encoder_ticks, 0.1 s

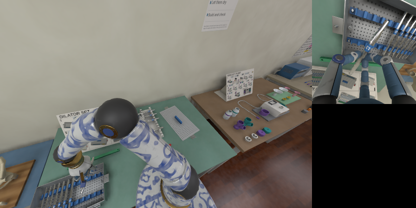R joints -45 32 19 107 -11 37 -7, 284 422 110, 0 12 -99, 24 96 12, 7, tips 0 -16 147, 5 7 144, -6 7 144. Torso joints 580. Base. Camera 17 123 768, 67 -25 -70, -34 -94 0
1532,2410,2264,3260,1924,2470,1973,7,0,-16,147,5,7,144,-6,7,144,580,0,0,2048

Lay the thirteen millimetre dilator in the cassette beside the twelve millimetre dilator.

1471,2469,2284,3168,1889,2497,1951,0,0,2,138,-7,-4,135,5,-3,136,580,0,0,2048
